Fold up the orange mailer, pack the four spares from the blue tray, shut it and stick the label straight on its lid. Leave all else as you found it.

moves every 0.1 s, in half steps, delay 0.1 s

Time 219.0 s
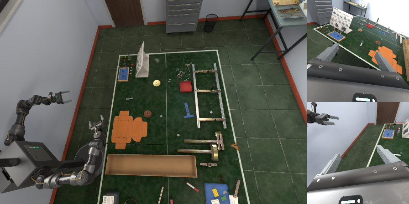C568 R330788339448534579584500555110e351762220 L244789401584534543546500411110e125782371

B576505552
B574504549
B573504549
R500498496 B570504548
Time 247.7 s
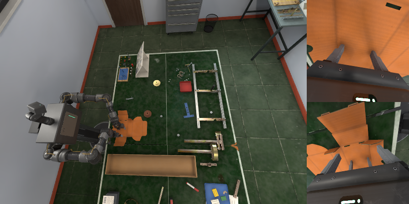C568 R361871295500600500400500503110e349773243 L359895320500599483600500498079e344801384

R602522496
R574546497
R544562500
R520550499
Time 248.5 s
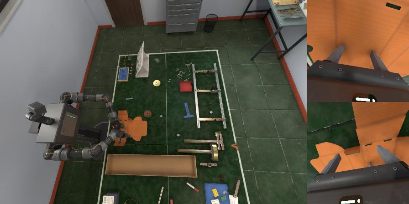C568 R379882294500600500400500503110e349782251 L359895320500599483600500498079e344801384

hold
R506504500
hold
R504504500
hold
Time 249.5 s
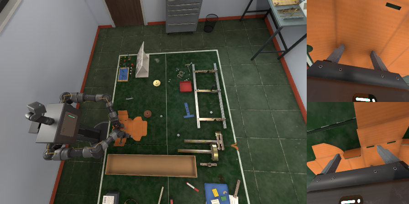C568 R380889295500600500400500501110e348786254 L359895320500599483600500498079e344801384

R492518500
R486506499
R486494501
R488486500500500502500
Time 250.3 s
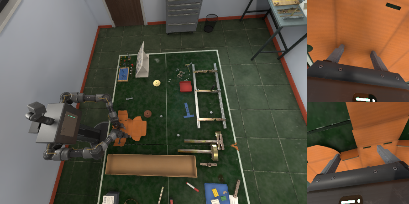C568 R375886295499600500400499501110e349784251 L359895319500599483600500497080e344801384

R472474499501500516500
R468474501501498518500
R462478501499498518500
R456484504499500516500
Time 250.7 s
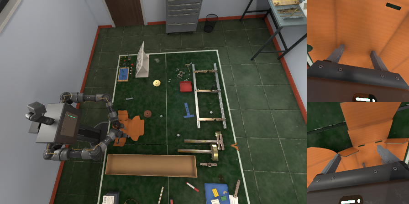C568 R370879295491600500400491501110e349780250 L359895319500599483600500497080e344801384

R452492504501500514500
R454498502500500512500
R456504502500500512500
R458508502500500512500
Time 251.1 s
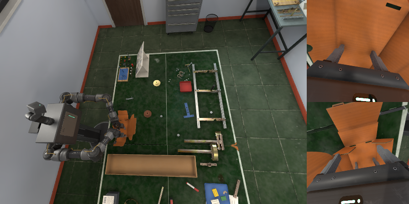C568 R362877295487599500401487501110e349779247 L359895319500599483600500497080e344801384

R462512501
R466516501e500508496
R476520501500498498500e500508496
R488522500500498488480e498508490
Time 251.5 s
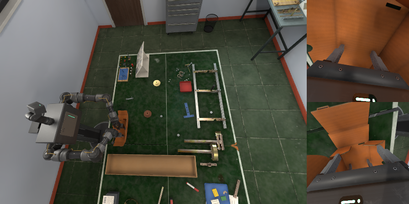C568 R356878296488599500401488501110e349779245 L359895319500599483600500497080e344801384

R504518500502500490500e500508494
R516516501500500498460
R524520501500500496467
R520522501500500492460
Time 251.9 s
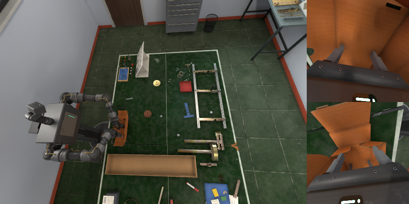C568 R359879296495600499400495501065e349779246 L359895319500599483600500497080e344801384

R516522501502500488500
R514520501501500486482
R510518502502500490500
R506516502
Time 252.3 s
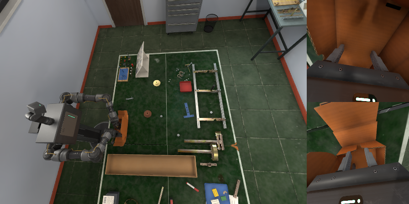C568 R360880296502600500400502501040e349780245 L359895319500599483600500497080e344801384

R504516500
R504516500
hold
hold
R504518500500500494500 L495474514502508498497
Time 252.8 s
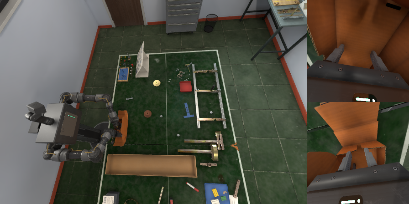C568 R360881296503600500400503501039e349780245 L359895319500599483600500497080e344801384

R504518500500502488496 L491424528504518496494
R502518498499502486500 L496388542504528494500e516408545
R500518498500502488500 L492388552506536494489
R496518498500502494500 L496408568510550490500
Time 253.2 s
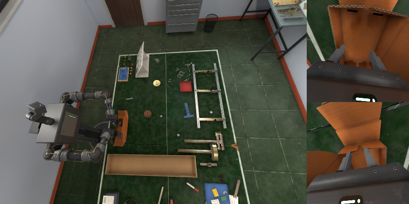C568 R361881296513599499401513502034e349781245 L357876327501599486598496479065e346786392

L501430582512562488492
L503452594514568488500
R496514498 L504466598514568488492
L504480604514568488500
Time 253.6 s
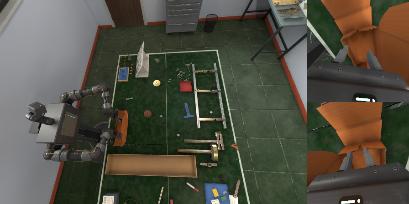C568 R361881296514599499401514503034e349781245 L357864348506600494573492433049e344774405

L506488612514568488492
L506498618514568488500e461478589
L506504620513570486493e453484594
L506512620513570486500e445494596
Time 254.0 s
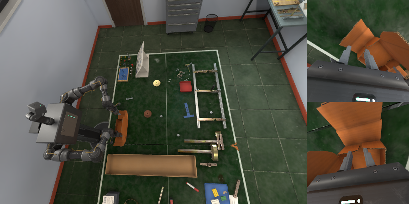C568 R361881296514599499401514503034e349781245 L358864369513599498538493408034e336769424

L506524612514566488496e443506588
L507556582512552490500
L508580548508538492500
L507560520504520496500
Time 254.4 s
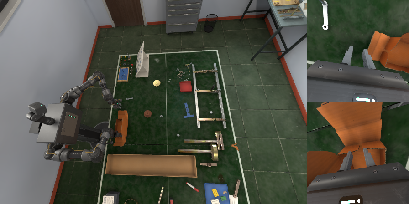C568 R361881296514599499401514503034e349781245 L359876388521598499498500400030e328775437

hold
hold
hold
hold
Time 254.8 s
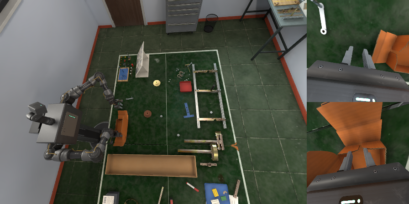C568 R361881296514599499401514503034e349781245 L359876388521598499497500400030e327777438

hold
L502502498
L504502498
hold
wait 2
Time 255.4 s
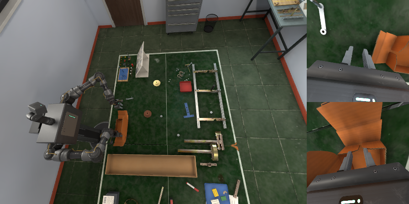C568 R361881296514599499401514503034e349781245 L360877388521598499497500400030e327777437

L498530496
L494550488
L493530464
L498486442500500500510
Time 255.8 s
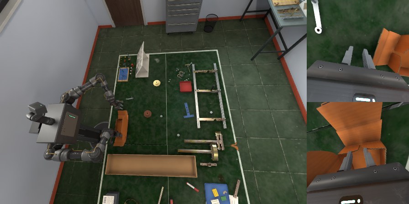C568 R361881296514599499401514503034e349781245 L358882383521598499497500400030e329782434

L500456432
L500448434500500500521
L500452438
L500458438500500500515e532464443
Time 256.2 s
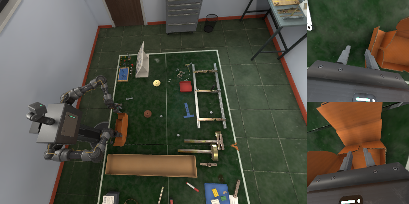C568 R361881296514599499401514503034e349781245 L358873371521598499497500400050e336776425

L500466438
L498474438500500502510
L498484440
L500496446500500500511
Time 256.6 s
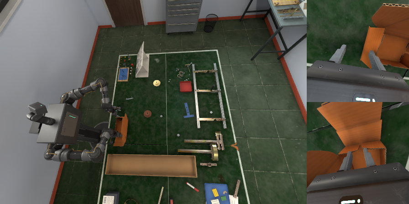C568 R361881296514599499401514503034e349781245 L358867359521598500497500400069e342772413

L500510452
L500520456
L498532458
L499540462
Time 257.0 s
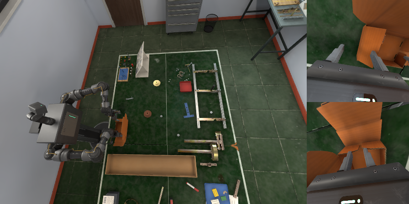C568 R361881296514599499401514503034e349781245 L358871350521598500497500400080e345775403

L499546470
L501548480500500500496
L502548492504500500500
L502544500508498500484
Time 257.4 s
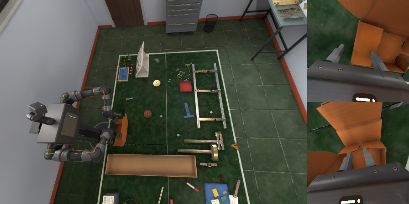C568 R361881296514599499401514503034e349781245 L357880345521598501497501400078e346783398

L500540506512498500500
L500538510516496499485
L502534510518496499500
L502528512518496499481
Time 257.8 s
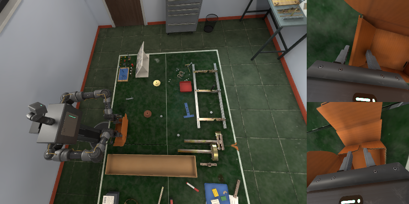C568 R361881296514599499401514503034e349781245 L357888346521597511500511401050e347788390

L500522506e501510470
L500516504504500500475
hold
R498514498500500502500 L500510508502500502490
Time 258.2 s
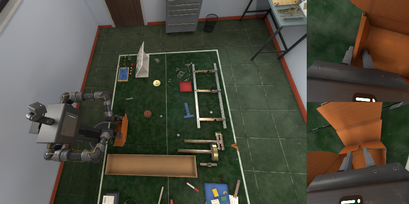C568 R361881296514599499401514503034e349781245 L357890347522597513500513401023e347789388

L502510508502500502490
L502510506500500502490
R498516498 L502510502494500502491
L502504502488502500481
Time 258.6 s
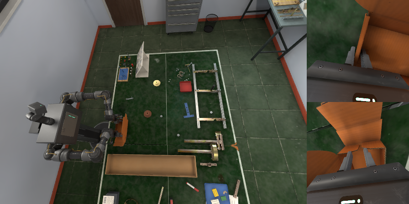C568 R361881296515599499401515503034e349781245 L357890348521597510500510401013e346789391

L502504498484504501500
L502502500486504501500
hold
L502502502500500500500
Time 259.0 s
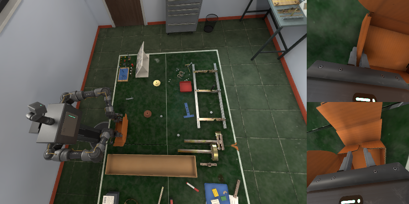C568 R361881296514599499401514503034e349781245 L357891348521598500497500400009e345790400

hold
hold
R494516496500500510500 L502510500
R492516496501500516500 L500516500
L500524500
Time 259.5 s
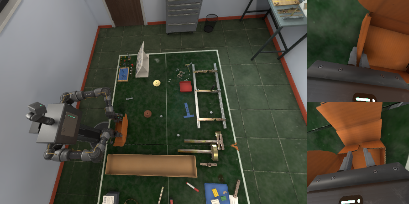C568 R360881296510599499401510503034e349781245 L357891348521598500497500400009e345790399

L500530500
R498518498500500504500 L500532500
R498514498500500502523 L500530500
R500496498500498496500
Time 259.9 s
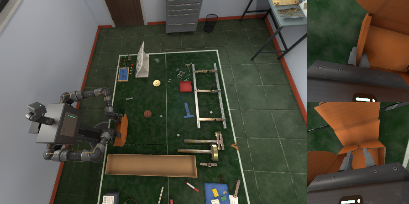C568 R360881296509600500400509503033e349781245 L357892348521598500497501400010e344791399

R500474494498492490506 L500522500
R487446484496468492500 L500512500
R479424473492444496492 L500504500
R476430455488430498492 L500502500
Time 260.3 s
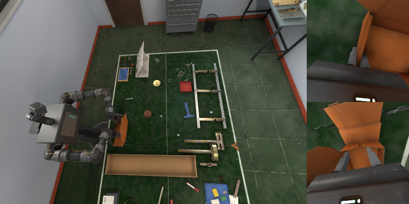C568 R358871293515599499403514481039e349772241 L357893347521598500497501400009e344791399

R482452441486426499492e490438456
R489476426486426499492
R495492416486426499492
R497500410486426499500
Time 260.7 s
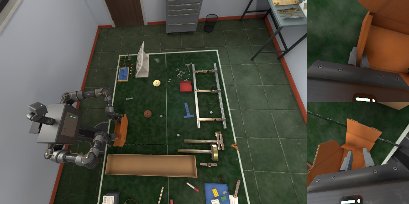C568 R355864281517599498422512439032e347763229 L357893347521598500497500400009e345792399

R497502410486424499492
R497508414486424499492
R499520422488426498494e473504423
R502552444488434498500e484538447
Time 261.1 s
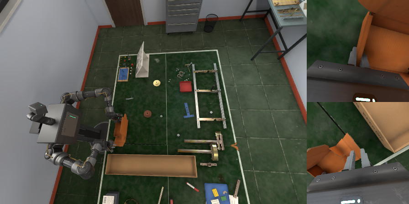C568 R355866261520598499471504404015e341763212 L357893347521598500497500400009e344792399

R505578470490444498500e493574466
R504564488494466498500e497568480
R502526496498486500500e498530490
hold
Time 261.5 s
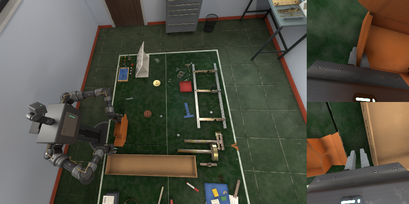C568 R356877257521598499497500400015e340773207 L357893347521598500497500400009e344791399

hold
hold
hold
R498500500
R498498502
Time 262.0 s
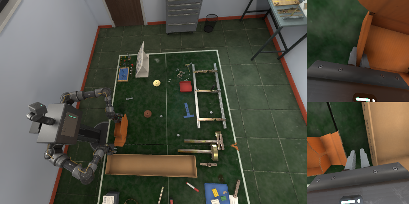C568 R355877257520598499498500400015e340773207 L357893347521598500497500400009e344792399

R498498502
hold
hold
hold
R498528504
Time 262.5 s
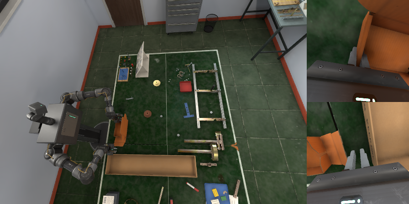C568 R355877257520598499497500400015e340773207 L357893347521598500497500400009e344792399

R498550510500502498515
R499530528
R502486546500500500523
R502456556
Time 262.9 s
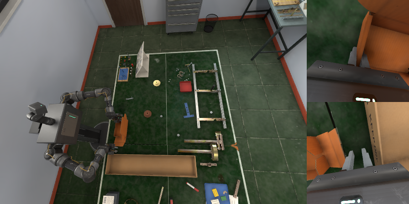C568 R355882261521598499497500400036e343777213 L357893347521598500497501400009e344792399

R502448562500500500510
R502450562
R502454564500500500510
R502466560e514468564
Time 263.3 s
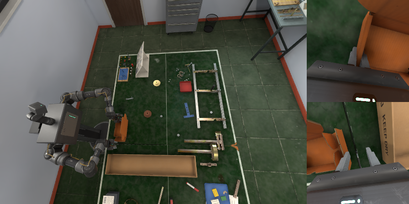C568 R355872273521598499497500400056e346770224 L357893347521598500497500400009e344792399

R502474562500500500511
R502486558
R502494556500500500510
R502508548
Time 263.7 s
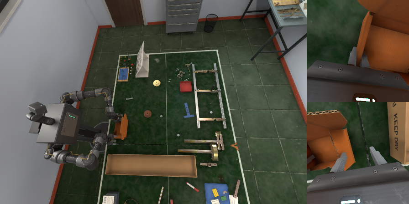C568 R355868287521598499497500400080e348767236 L357893348521598500497500400009e344791399

R502520544
R501532540
R501540536
R503544528
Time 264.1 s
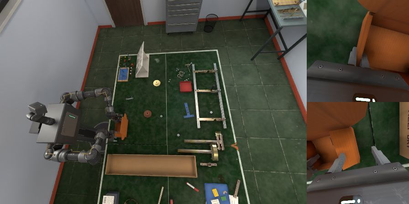C568 R356872294521598499497499400080e349773245 L357893348521598500497500400009e344791399

R501546520500500500496
R500546508498500500500
R500544500492502500484
R500542492486504501500
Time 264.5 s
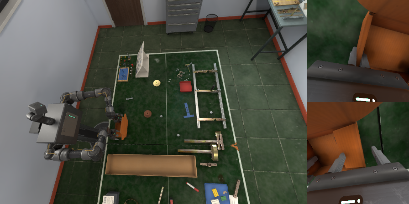C568 R356881298521598498497498400069e349780250 L357893348521598500497500400009e344791399

R500538490482504501486
R500534490484504501500
R500526488484502501481
R500520494
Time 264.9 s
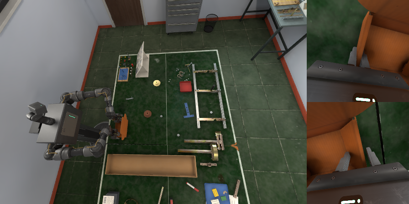C568 R356889296520597487494488401044e348786258 L357893347521598499497500400009e344791399

R500514496496500498475
R500510498
R500510494498502500490
R500510494498500500490
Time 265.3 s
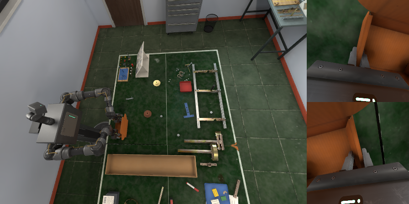C568 R356890295521597486494487401021e348786257 L357893348521598500497501400009e344792399

R502510494500500500490e500500500
R502508496506498502490
R502508500512498502492
R502508500514498499493
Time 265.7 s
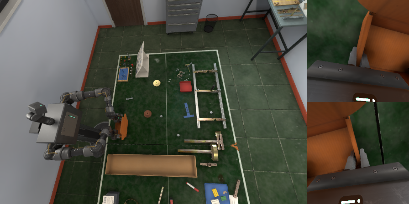C568 R356890295521598492496493400012e348785252 L357893348521598500497500400009e344792399

R500506502514498499494
R500506500508498500495
hold
hold
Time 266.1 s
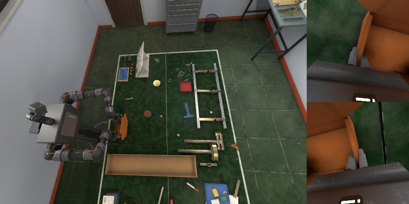C568 R356890295521598499497500400009e349786247 L357893348521598500497500400009e344791399

R500514500
R500520500 L502502498
R500528498 L502508498
R500532498 L502514498
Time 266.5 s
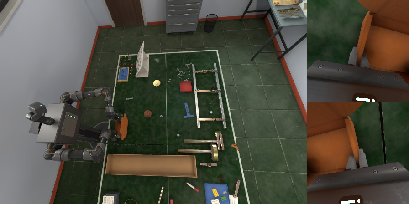C568 R356891295522598499497499400009e348786247 L357893348521598500497501400009e344792399

R500534498 L502516498
L502518498
hold
hold
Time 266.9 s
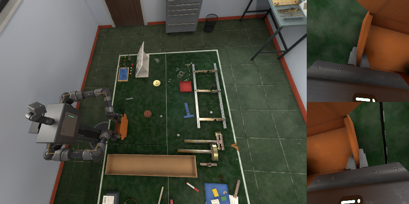C568 R356892295522598499497500400010e348788247 L357893348521598500497501400009e344792399

R502516498 L502510498
R502506498 L502500498
R502492498 L502488498
R500474498 L502470498
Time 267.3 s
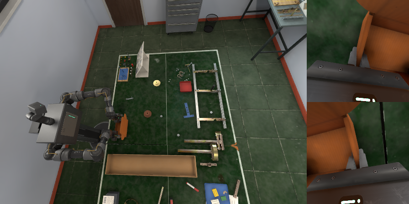C568 R356892295522598499497500400009e348787247 L357892348521598500497500400009e344791399

R498440500 L500436498e506450502
R498410500 L498410498e508426510
R498398502 L500398500e504420510
R500398502e502452496 L500398500e498420512
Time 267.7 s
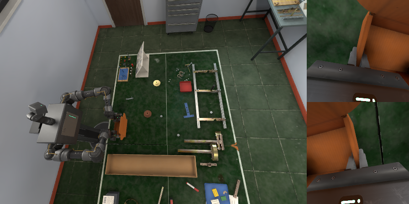C568 R356879295522598499497500400009e349775245 L357879347521598500497501400009e346779400

R500398502500500502500e496414492 L500398500e494420512
R500406500e492404496 L500404496e494424508
R498436500 L500436498
L498478498498502500500
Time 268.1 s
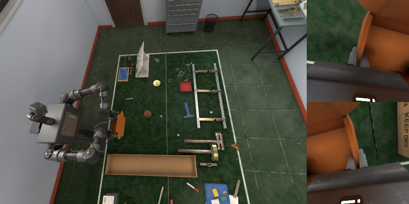C568 R356858295521598499497500400009e348760243 L357858347521598500497501400009e345764402

hold
hold
hold
B500500503
